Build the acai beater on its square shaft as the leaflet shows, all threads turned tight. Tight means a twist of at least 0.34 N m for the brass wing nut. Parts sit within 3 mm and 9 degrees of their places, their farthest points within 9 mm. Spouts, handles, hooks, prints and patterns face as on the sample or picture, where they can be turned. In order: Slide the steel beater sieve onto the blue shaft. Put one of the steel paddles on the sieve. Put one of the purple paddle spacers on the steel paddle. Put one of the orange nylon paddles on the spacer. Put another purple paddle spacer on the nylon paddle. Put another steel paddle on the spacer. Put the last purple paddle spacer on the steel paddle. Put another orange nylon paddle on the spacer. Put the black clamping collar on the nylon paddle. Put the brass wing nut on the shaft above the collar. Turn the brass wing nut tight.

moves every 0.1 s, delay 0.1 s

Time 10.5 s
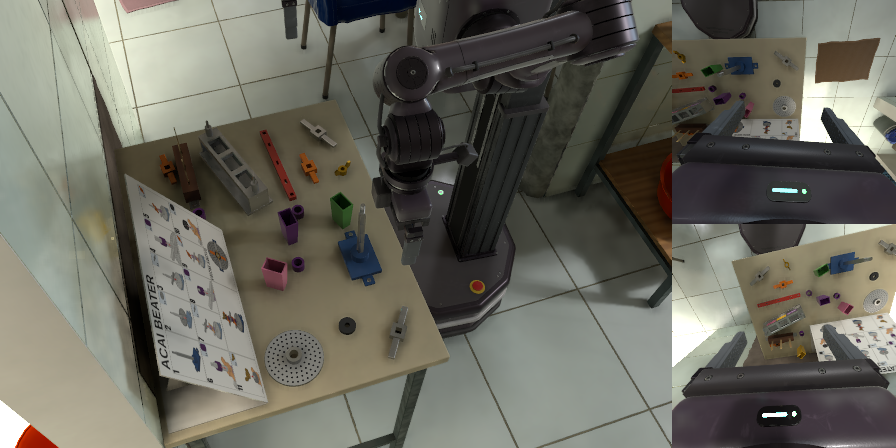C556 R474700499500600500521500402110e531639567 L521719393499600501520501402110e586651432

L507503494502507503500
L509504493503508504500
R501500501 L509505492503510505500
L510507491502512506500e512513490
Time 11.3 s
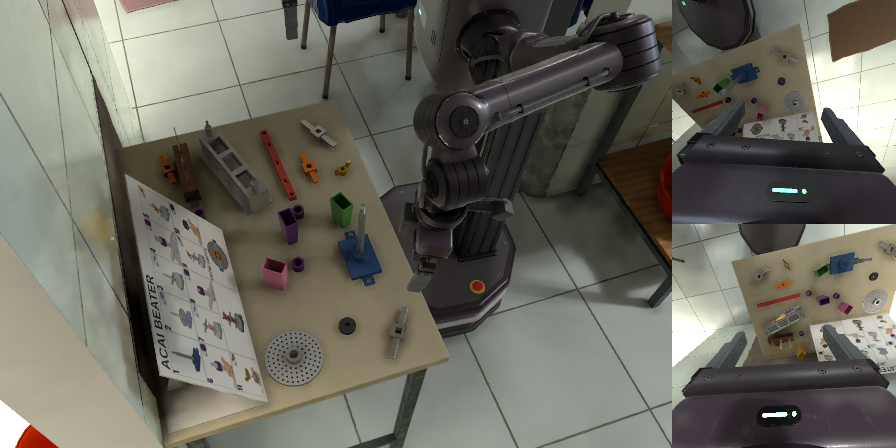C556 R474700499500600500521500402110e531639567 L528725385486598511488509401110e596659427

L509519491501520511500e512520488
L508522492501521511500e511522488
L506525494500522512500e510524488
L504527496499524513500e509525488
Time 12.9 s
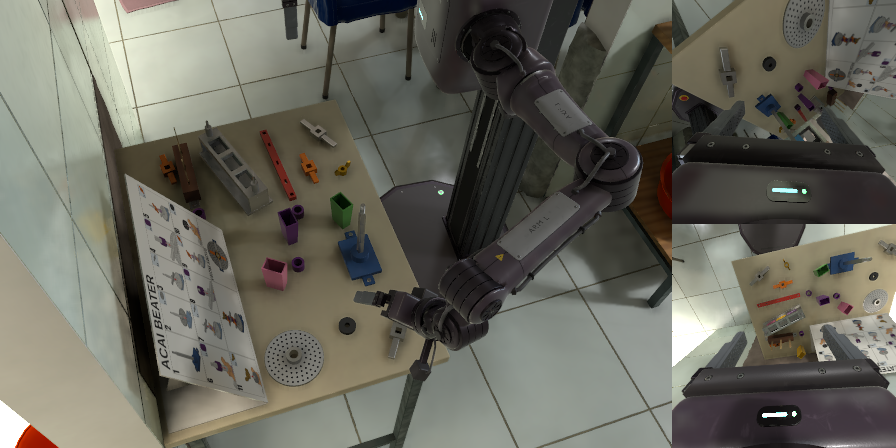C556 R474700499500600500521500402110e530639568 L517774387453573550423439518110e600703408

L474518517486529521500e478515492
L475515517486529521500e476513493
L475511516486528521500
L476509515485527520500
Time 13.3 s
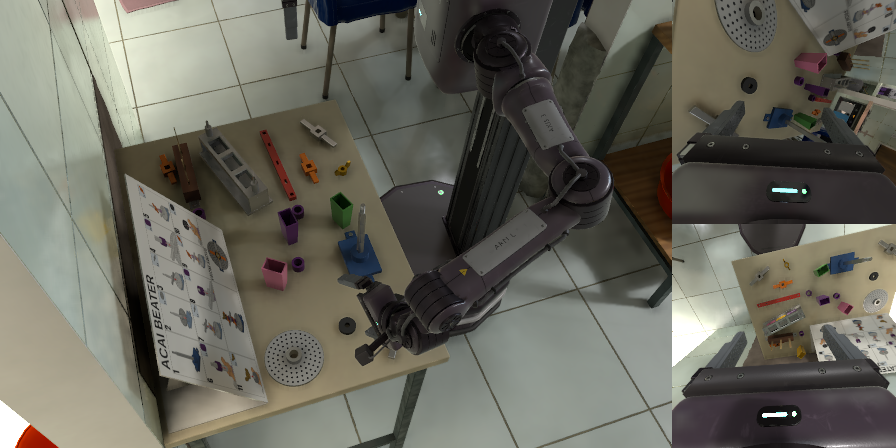C556 R474700499500600500521500402110e531639568 L505783394455569557462428558110e591709404

L477508514485527519500
L478505512486526519500
L479503510486525518500e477500498
L481501508486524517500e477496498
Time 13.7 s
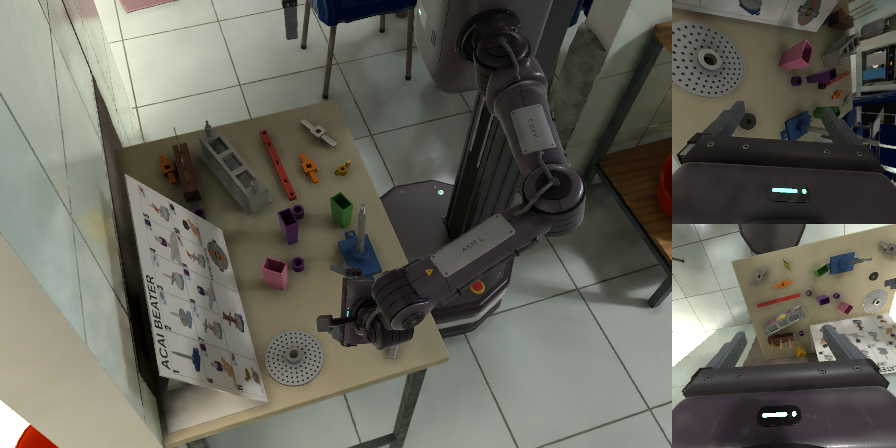C556 R474700499500600500521500402110e531639568 L494787399459569559512439579110e581711403

L481499506486523517500e478495499
L484499506487521515500e481495500
R501499502 L487498504488519514500e484495500
L488497502488518512500e483494500
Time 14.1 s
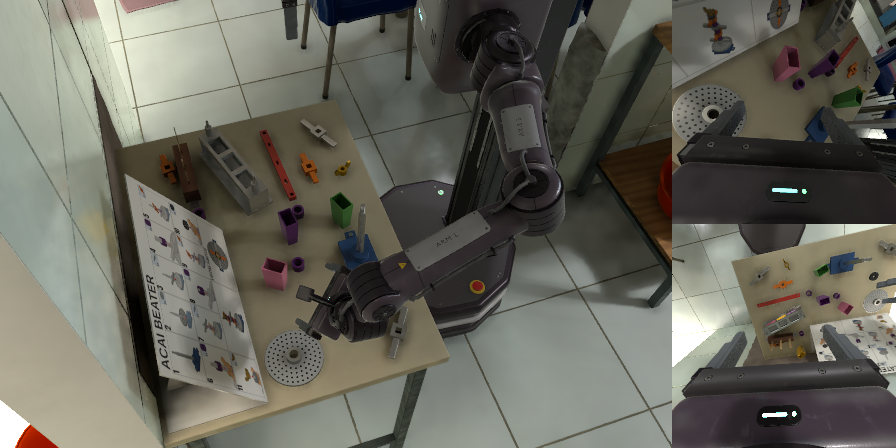C556 R474700499500600500521500402110e531640568 L486787402462571559551463578110e573710402

L489497502489516511500e485494502
L490496501491514510500
L492496500492512508500
L494496500493510506500
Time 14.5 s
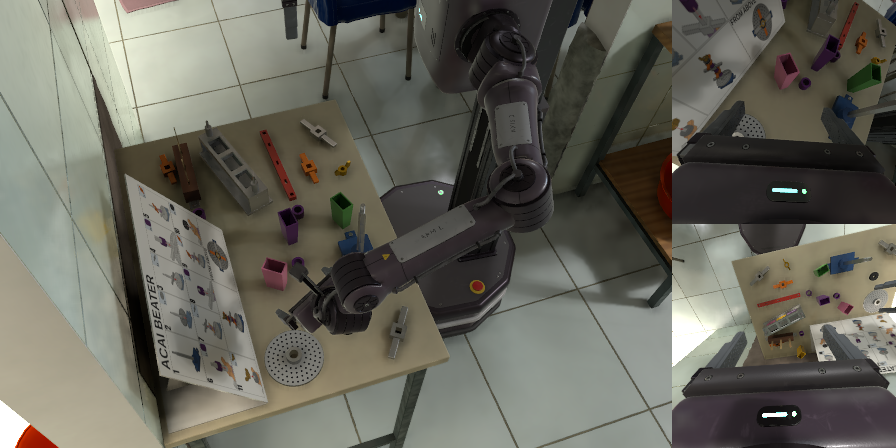C556 R474700499500600500521500402110e531639568 L480786402464574557574486566110e568707403

L496496500494508505500
L497496500495507504500
L498497501497505503500
hold
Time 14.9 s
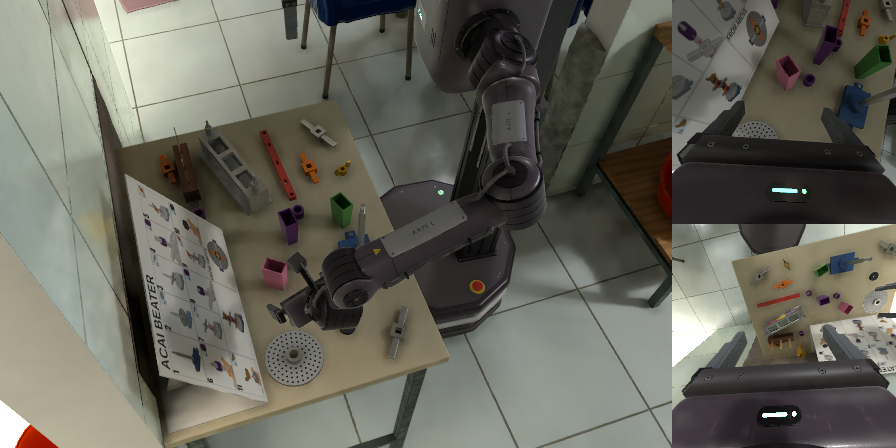C556 R474700499500600500521500402110e531639568 L477785401465577554584499555110e565706403

hold
L501499501
hold
R501501503500501500500 L501500500
R500506509500506499500 L500505492499500501500
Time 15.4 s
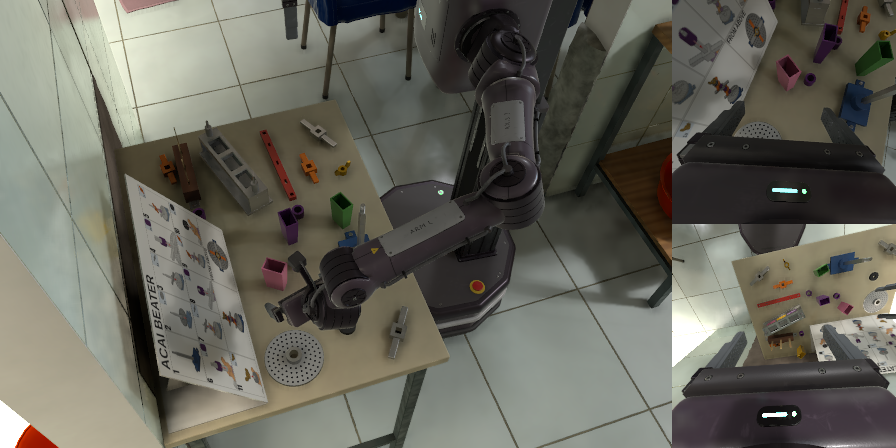C556 R474700499500600500521500402110e531639568 L477785401465577554584499554110e565706403

R498512515500512498500 L499512483499500501460
R496519522500519497500 L498518474500500500460
R495525527500524496500 L498522469500500500460
R493527530499526495500 L498522470e466512509
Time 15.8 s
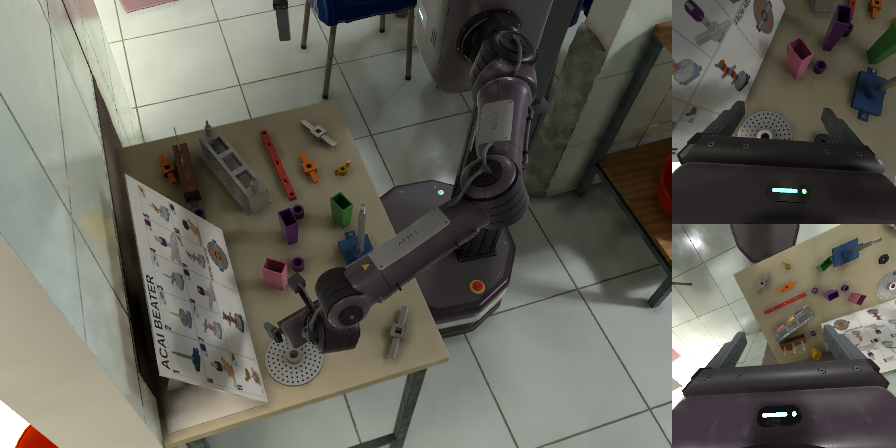C556 R472708507505600500494500400110e526639575 L476793390465576554584500554100e554708405

R494528531499528495500 L498519474499500500460
R495528531498528495500 L500512482499500500461
R495528530498528496460e469514534 L501507490
R495528531498528496460e465521537 L501502496
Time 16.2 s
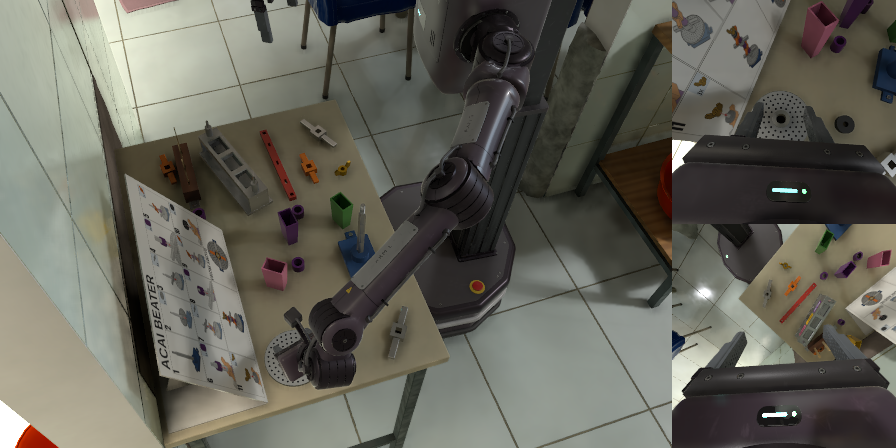C556 R469721520511599494453499412110e514643590 L476800381466577554584500554047e545713408

R494528531497527496460e469524539
R493528530497528496500e472528541
R493528530496528497460e478529540
R493528530496528497462
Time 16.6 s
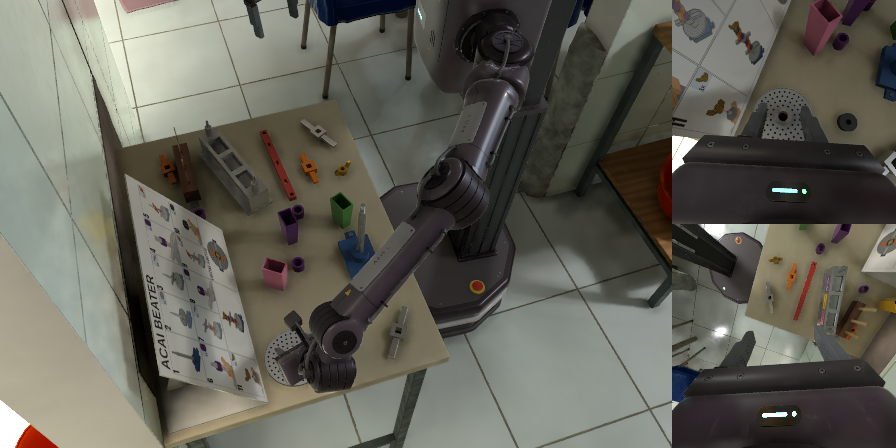C556 R466732531512598485424500436077e504652604 L475800380465577554584500554047e544714408

R493528529496527497500 L502498501
R493528529495527498500
R492528529495528499500e498535539
R491527530495528499500e501536537
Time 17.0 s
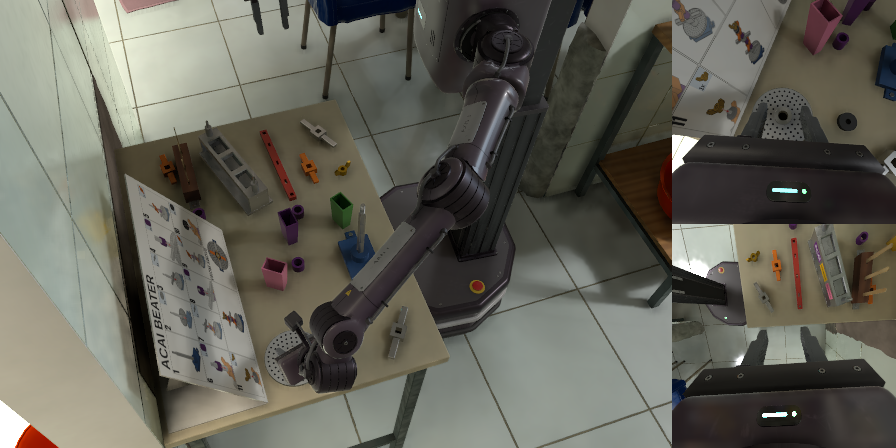C556 R462745544507596474404500473046e501664623 L476800380465577554584500554047e544714408

R491528530495528500500e505538535
R491528530495528500500e509538533
R491528530495527501500e512536529
R490528531496528502500e515536527
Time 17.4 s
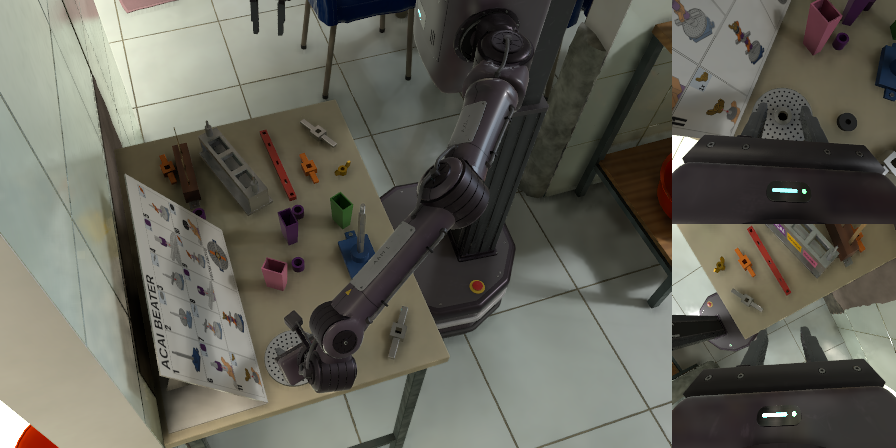C556 R458758557495594466401500516046e504681640 L476800380465577554584500554047e544714408

R490527531496527502500
R491524528496524502500
R493520523497520502500
R496514516498514501500
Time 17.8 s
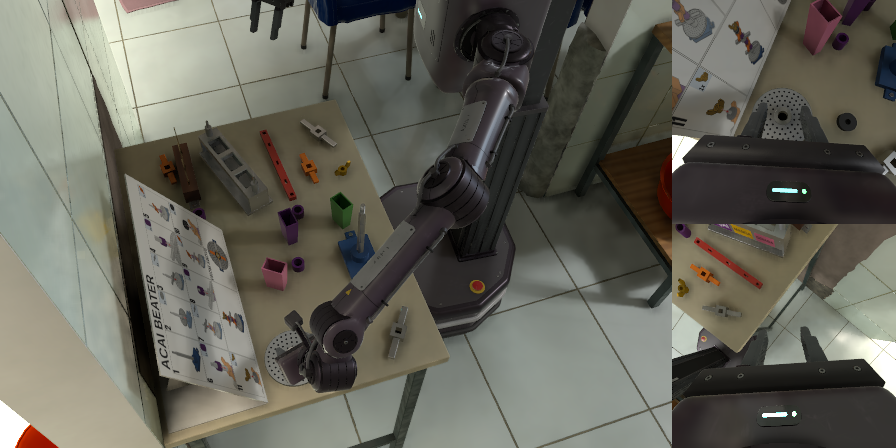C556 R453769569479591465414500552046e512696651 L476800380465577554584500554047e544714408

R498508510499509501500e505512505
R499503505e501507502
R500501503500501500500
R500499501
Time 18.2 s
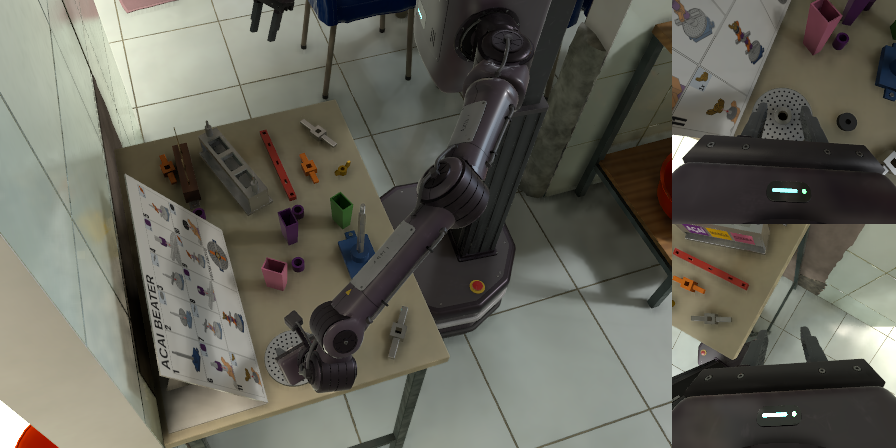C556 R452773573474591467421500561046e516701654 L476800380465577554584500554047e544714408

hold
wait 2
R502499501 L502498502
L502497503
hold
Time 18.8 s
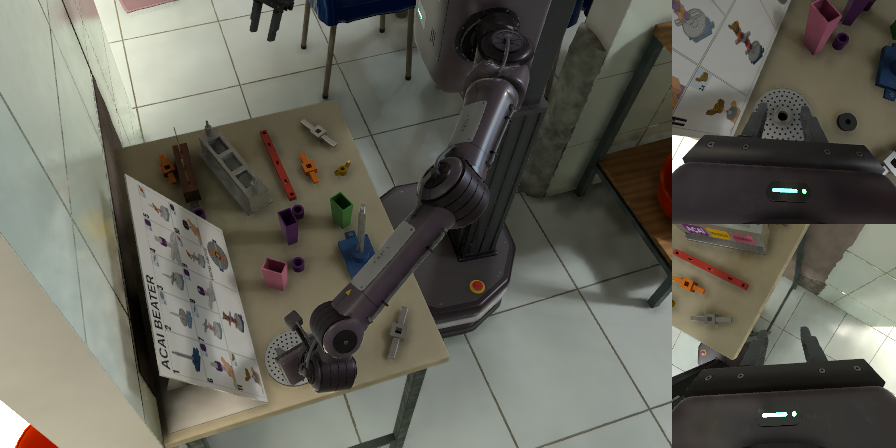C556 R452773573474591467421500561046e516701654 L476800380465577554584500554047e545714408

hold
hold
L501509501
L500518502
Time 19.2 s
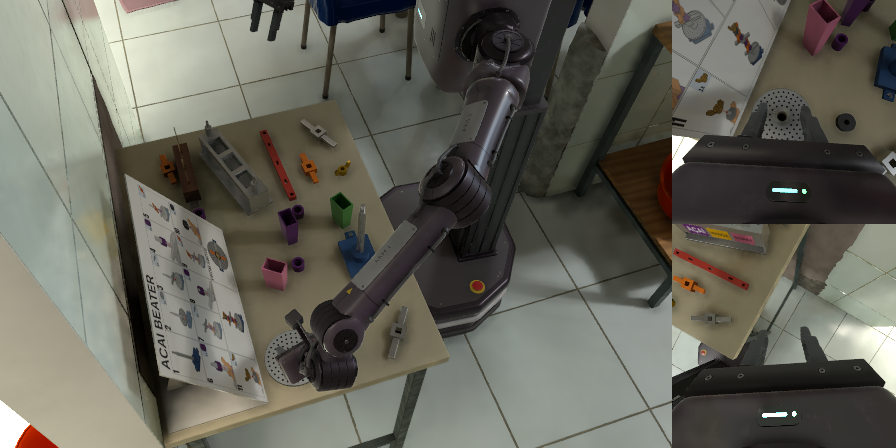C556 R452772573474591467421500561046e516701654 L476800381465577554584500554047e545713408

L500522502
L500521501
L501517501
L501512502500500500460
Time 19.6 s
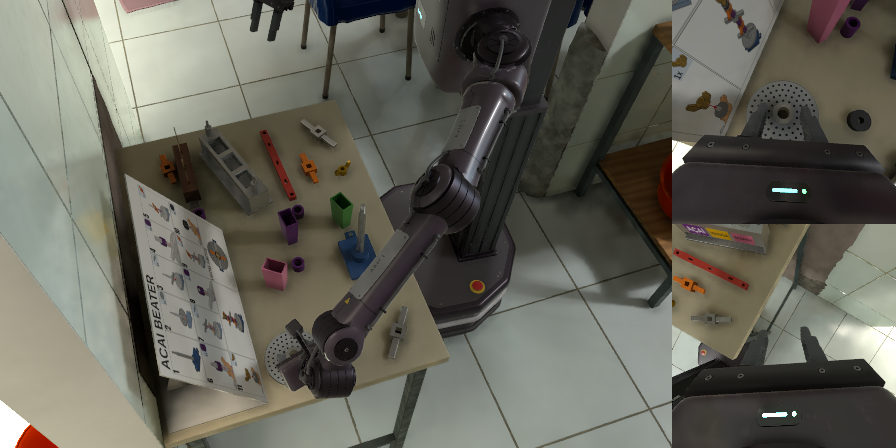C556 R452772573474591467421500561046e516701654 L475810381466577554584500554047e542721410

L502505502500500500460
L501500502500500500460
hold
hold
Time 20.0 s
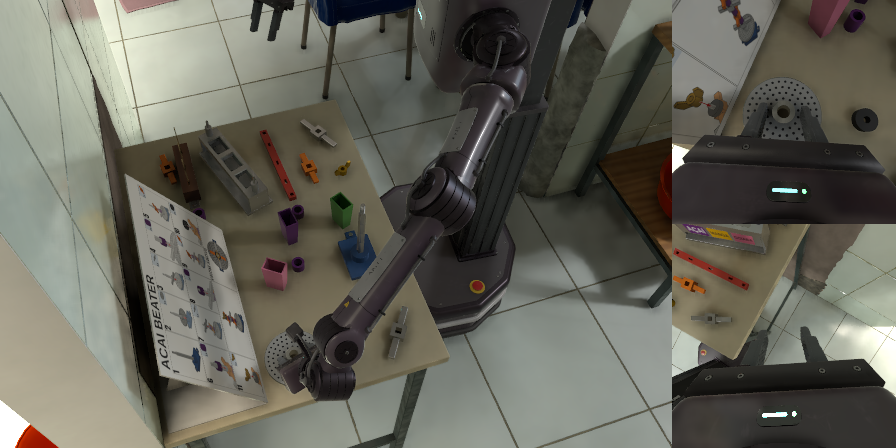C556 R452772573474591467421500561046e516701654 L476812381466577554584500554037e541724411

L502499501500500500463
hold
hold
L501497501
L502486502
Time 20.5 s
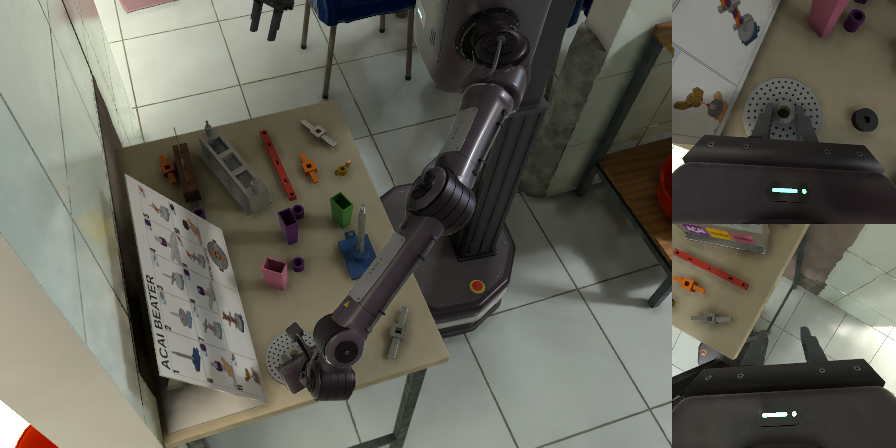C556 R452772573474591467421500561046e516701654 L476812381466577554584500554029e541724411

L503473506500499501500
L509461515500498501500e529466484
L517454526500498500500e544467484
L521451534500498500500e556475486
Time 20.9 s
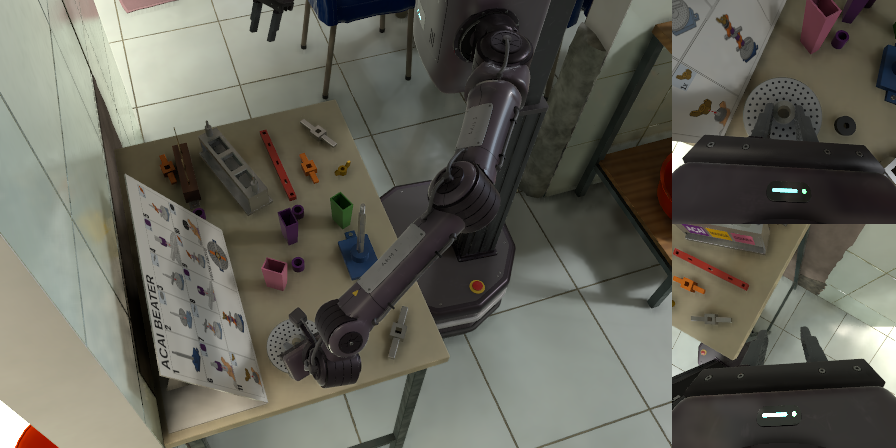C556 R452773572474591467421500561046e516701654 L478801385464577553583500556029e549714407

R501499502 L523451538501498500500e558488492
L523452539501497500500
L523453539501497500500
L523454540501497500500
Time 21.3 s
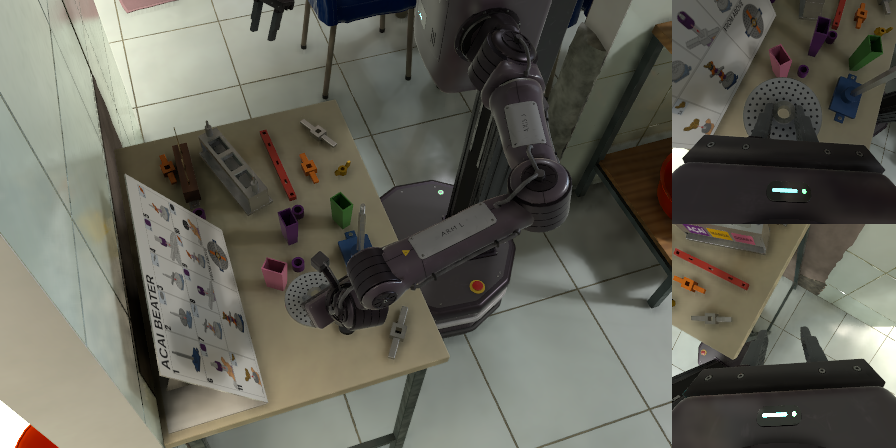C556 R452772573474591467421500561046e516701654 L489778403462577551580500560029e582709403

L523456539501497500500
L521460536501497501500
L518467530
L513476522501498500500
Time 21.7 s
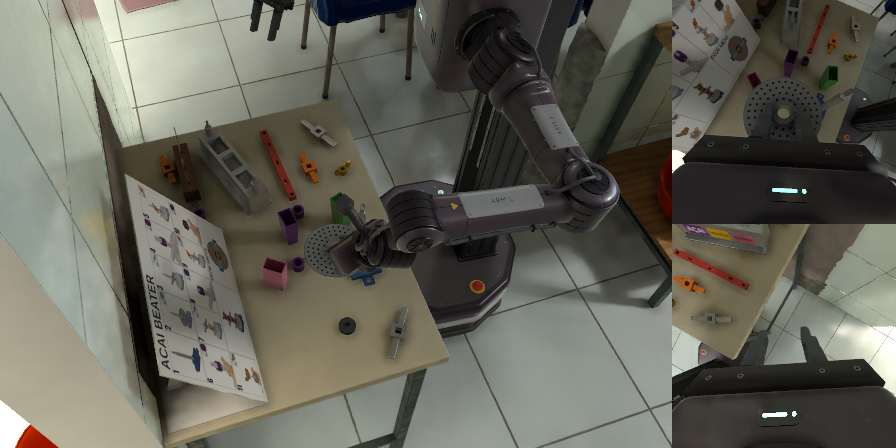C556 R452772573474591467421500561046e516701654 L497763416459577550578501563029e595714406

L508484514e508498502
L504491507e504494501
Le500497500
hold
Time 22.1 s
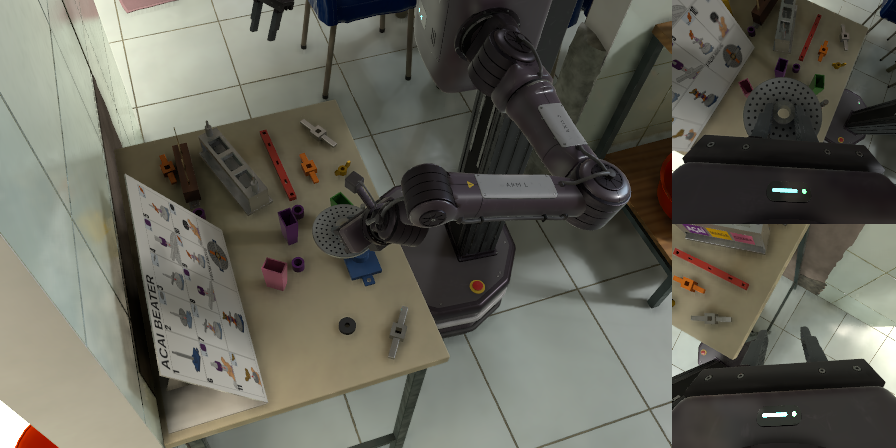C556 R452772573474591467421500561046e516701654 L500758421459577550577500564029e600714407

hold
L506498511
L512498521e514499506
L515498527e518496507
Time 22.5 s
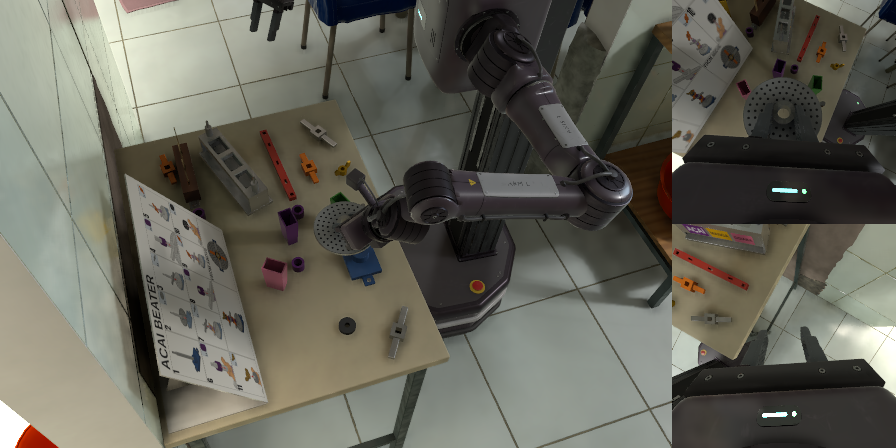C556 R452772573474591467421500561046e516701654 L501758424459577550577500564029e601715408

L517499529e519497509
L516500529e518498509
L514502526e516497509
L510506517e510500506
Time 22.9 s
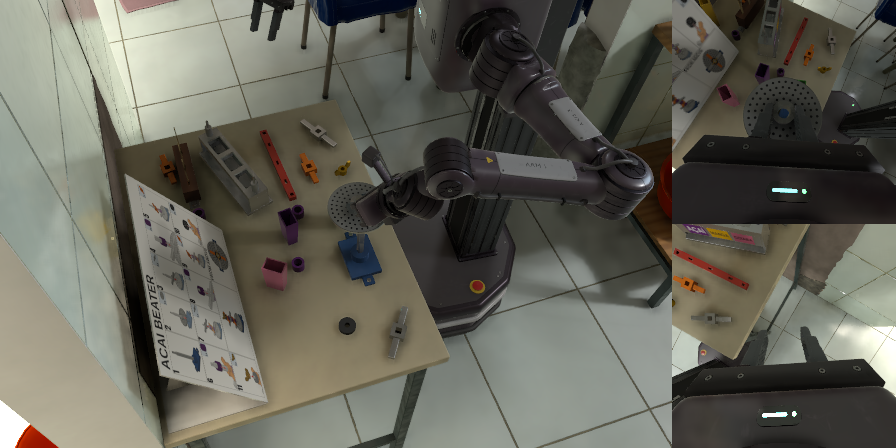C556 R452772573474591467421500561046e516701654 L509759438459577549577500564029e611713413

L505510507
L502513502
L501513500
L501513500
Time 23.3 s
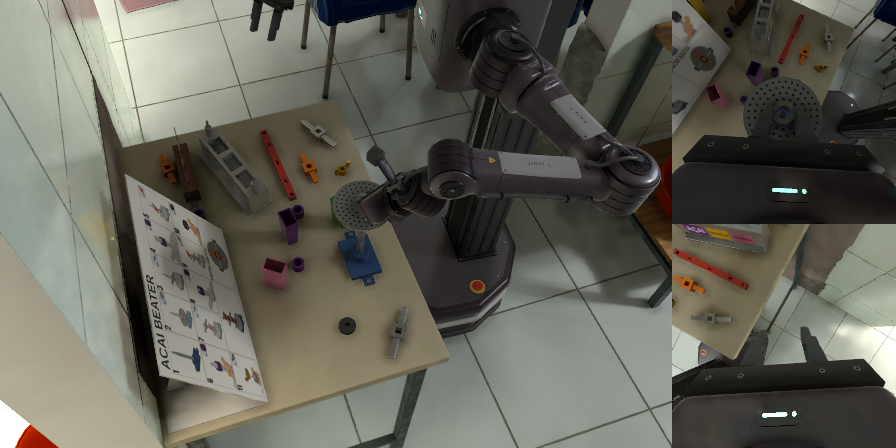C556 R452772573474591467421500561046e516701654 L509764440459576550577500564029e613714414

L501514501
L502516501
L501518500
L501523500
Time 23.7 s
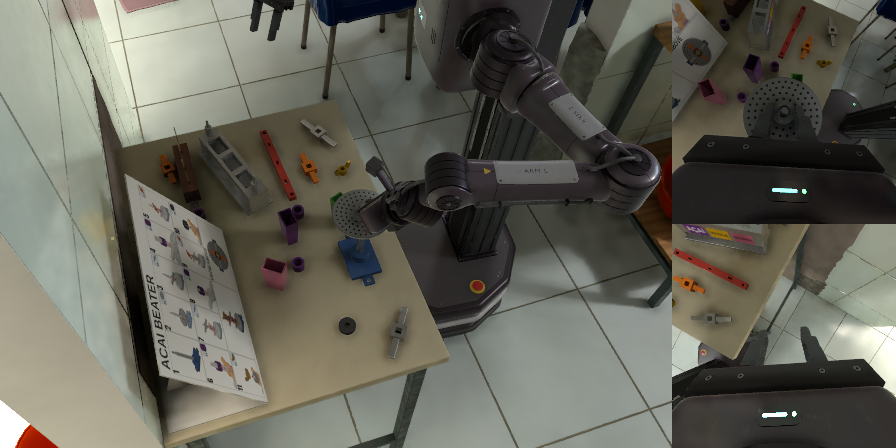C556 R452772573474591467421500561046e516701654 L509772439459576550577500564029e613712414

L501528500e495500496
L501530500e494500496
L501531500e493500497
L502532501
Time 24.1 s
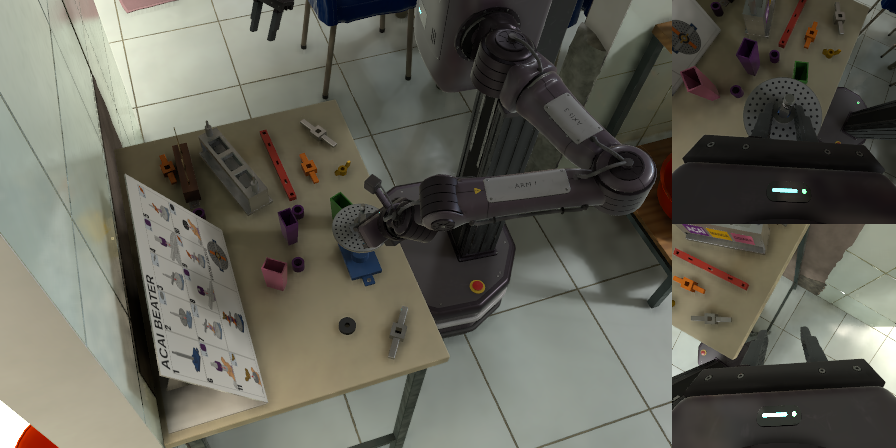C556 R452773573474591467421500561046e516701654 L509784439459576550577499564029e611712413

L501530501
L501530500
L501528500
L502522501
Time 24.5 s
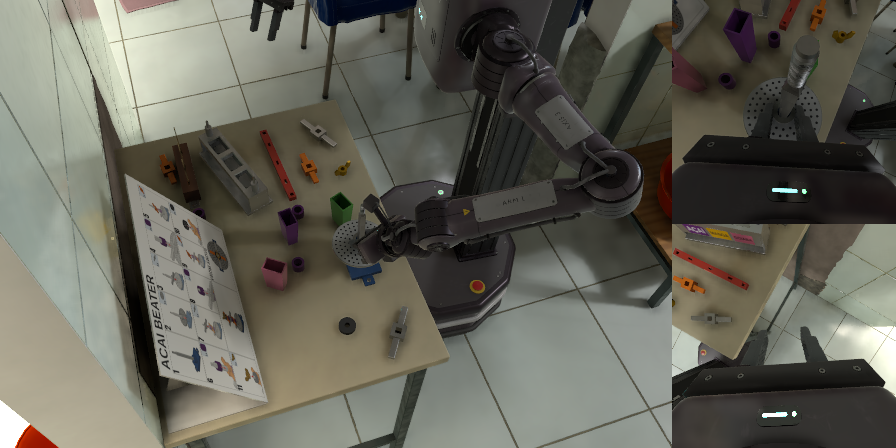C556 R452772573474591467421500561046e516701654 L509798439459576550577500564029e607712410

L502514501
L502506500
L501500500
hold
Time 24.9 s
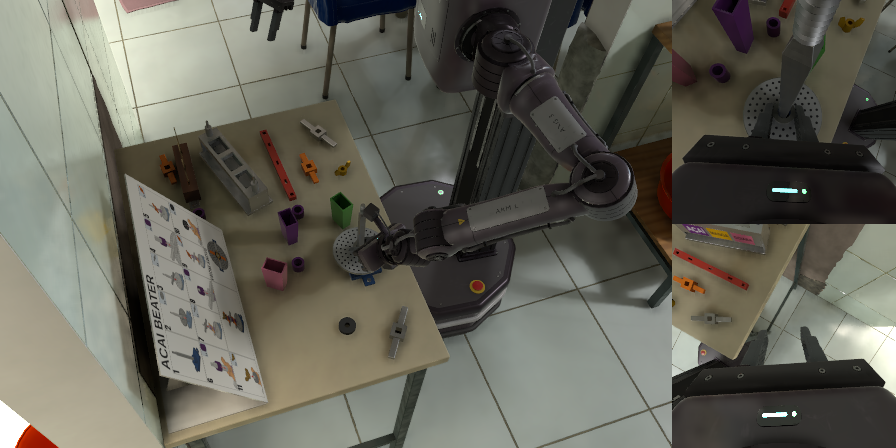C556 R452772573474591467421500561046e516701654 L510804439459576550577500564029e604711409

hold
R505503495499495500500 L500499501500500500515
R510507489499489501500
R514511483499483501500 L500498501
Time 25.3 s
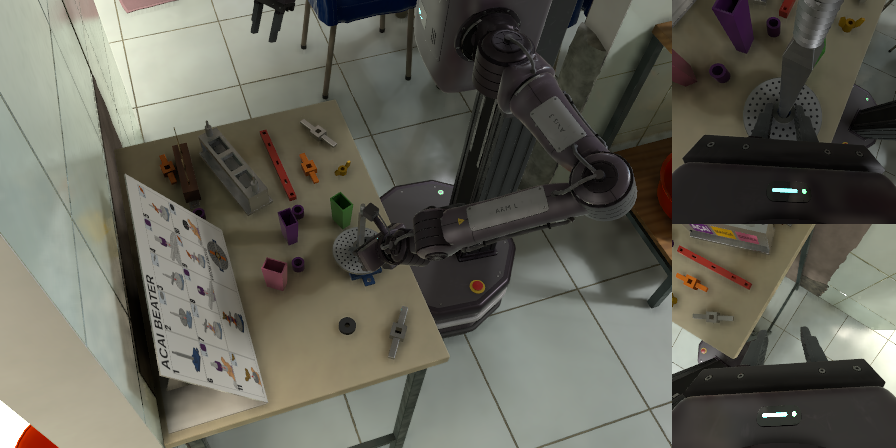C556 R453773571476590465418500557046e516701654 L509804439459577549577500564029e603711409

R517514477499479500500
R520516474499476500500
R522516473498474501500e483494489 L502497499
R522517473498474501500 L506490494
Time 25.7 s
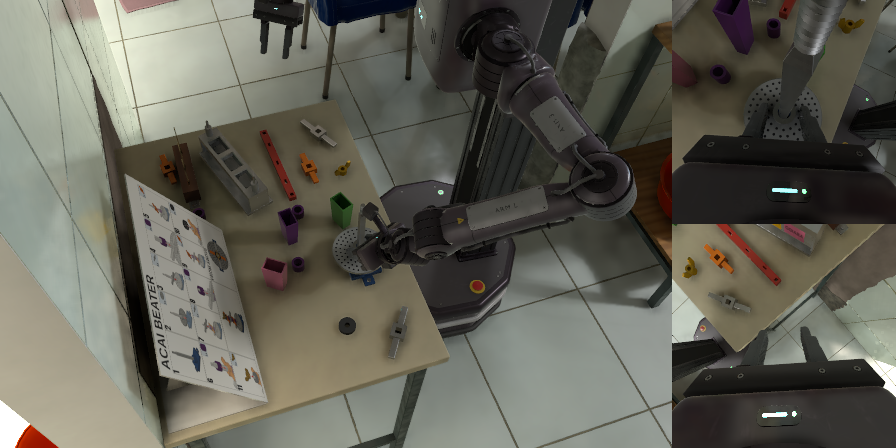C556 R461780561488590458404500527046e511700651 L509804439459577550577500564044e603711409

R522517474498474500500 L509481489
R523517474498474500500e475503481 L506471481e514502507
R522516474498474500500e474505478 L499462474e507502504
R522517474498474500500 L488460466e493501497
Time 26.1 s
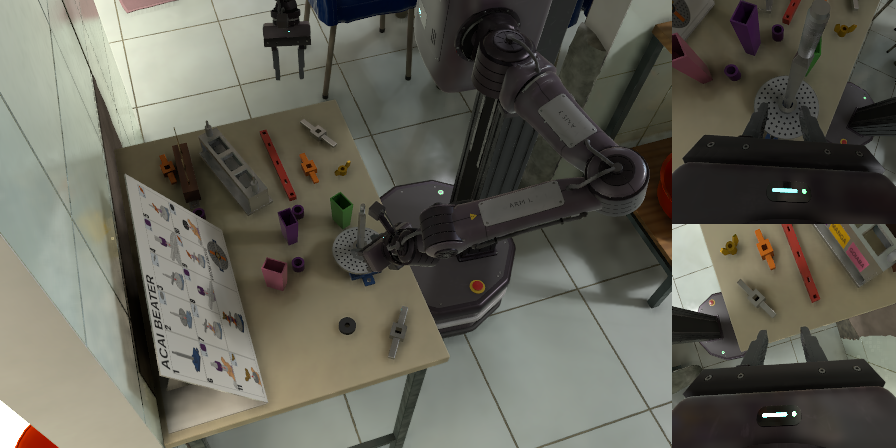C556 R471788549506589454401500487046e501699644 L511794433459576549577500564044e609711411

R522517474498474500500 L479462460
R522517475499474499500 L471466457
R521517476499475499500 L468471458
R518514480498478499500 L469477463
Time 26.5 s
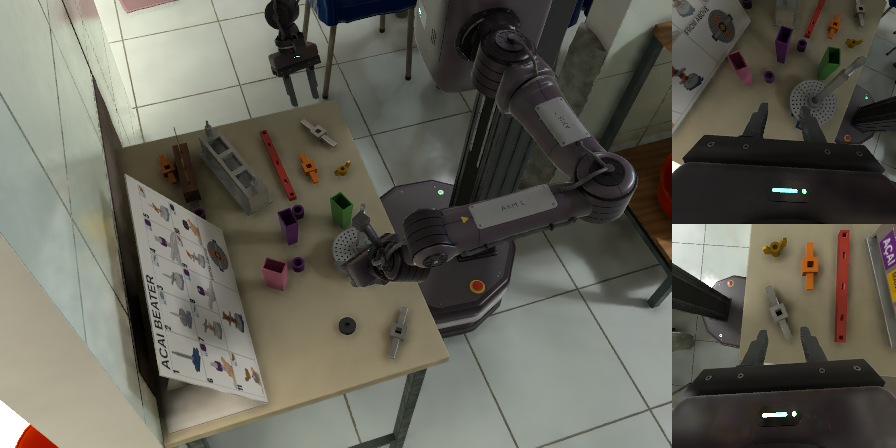C556 R480796537525588458414500449046e489700631 L501778415459576550577500564044e602711408

R516511485499482500500 L473482469
R512508490499488500500 L481488479
R508505494499492500500 L488492487
L495496494
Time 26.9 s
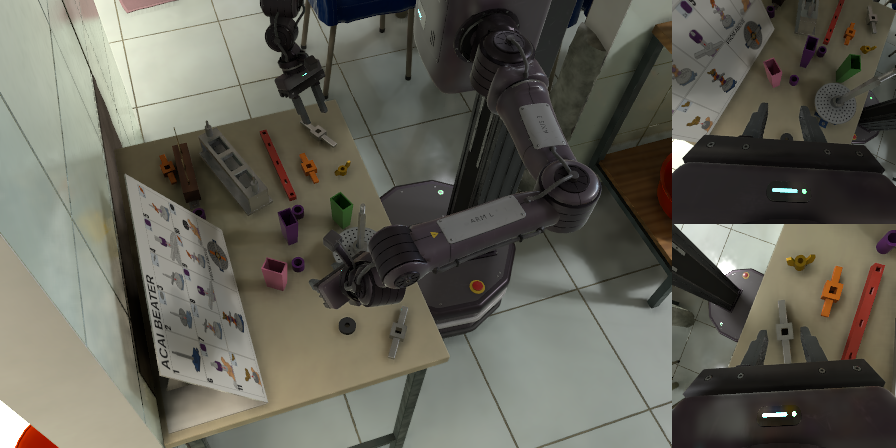C556 R486801530535587464428500430046e482702619 L491772402459576550577499564044e587710404

L499498500
hold
hold
hold
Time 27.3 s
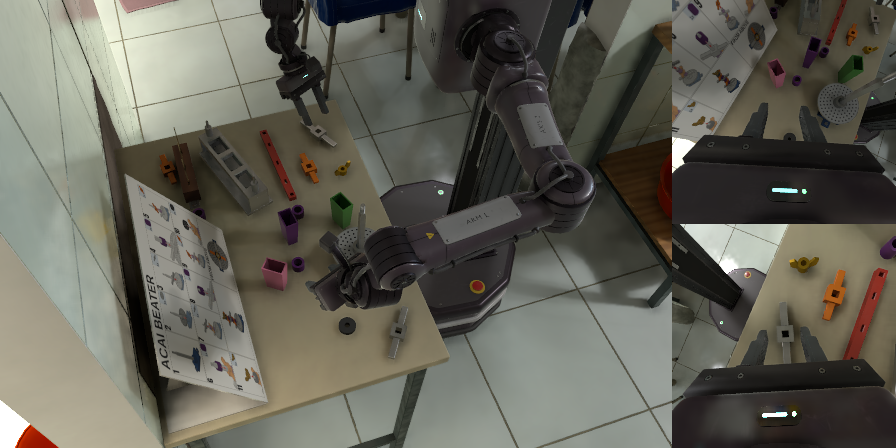C556 R486801530535587465430500429046e481702618 L490771401459576550577500564044e584709403

hold
L501500500
R500500501
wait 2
L500499502
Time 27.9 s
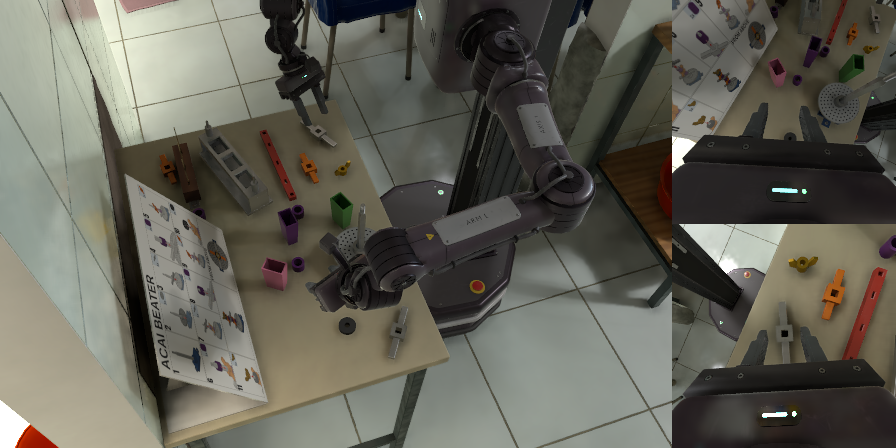C556 R486801530535587465430500429046e481702618 L490771401459576550577500564044e584709403

hold
R501504501
R502513500501500499500 L501499501
R503520500
